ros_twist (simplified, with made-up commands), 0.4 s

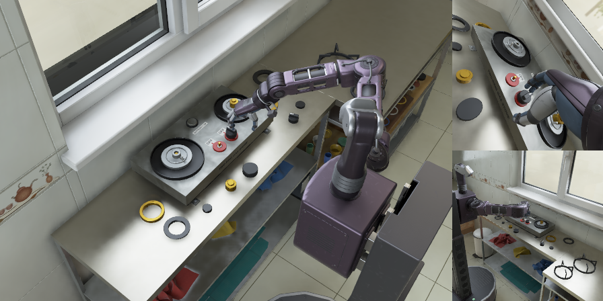R 495 -247 134, 0 0 -100, 87 50 0, 55, tips 13 6 104, 20 73 105, 5 72 105, -8 34 55, -18 33 50. Base. Camera -135 659 1232, 41 -53 -74, -79 -61 0

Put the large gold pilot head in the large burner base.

twist: {linear: {x: -0.013, y: 0.035, z: 0.001}, angular: {x: 0.00, y: 0.00, z: 0.02}}
gripper: {position: 0.053}
thumb: {thumb_x: -0.001, thumb_y: 0.006, thumb_z: 0.000}
index: {index_x: 0.000, index_y: -0.005, index_z: 0.000}
middle: {middle_x: 0.000, middle_y: 0.000, middle_z: 0.000}
ring: {ring_x: 0.000, ring_y: 0.000, ring_z: 0.000}
little: {little_x: 0.000, little_y: 0.000, little_z: 0.000}
cmd_vel: {linear: {x: 0.000, y: 0.000}, angular: {z: 0.000}}
